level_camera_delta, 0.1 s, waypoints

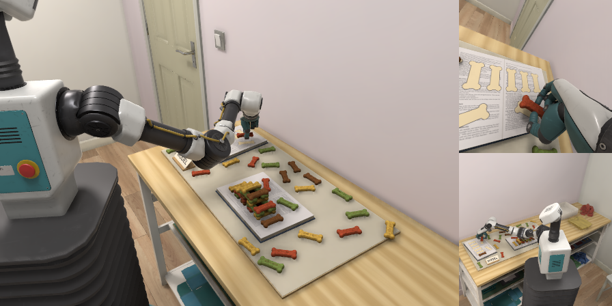R 37 684 1285, 0 100 -1, -5 1 100, 7, tips 18 31 106, 18 62 108, 6 45 64, -10 43 57, -22 42 52. Base. Camera 734, -2 51 86, 100 5 0

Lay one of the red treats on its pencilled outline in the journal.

R505527502500500500493t500503499i500497499m500500500r500499500l500500500 B500500500
